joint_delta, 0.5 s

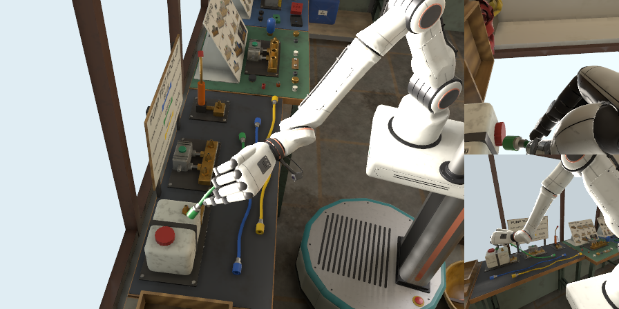R joints -42 28 116 -6 -51 -26, 583 531 219, 79 32 -53, -13 92 38, 0, tips 22 55 177, 25 74 179, 9 64 89, -14 60 80, -31 60 72. Torso joints 573. Camera 352 1202 1115, 18 -67 -72, -95 -30 4

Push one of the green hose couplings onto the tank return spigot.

R490496502527544664500t501522492i502480492m500500500r500500500l501500500
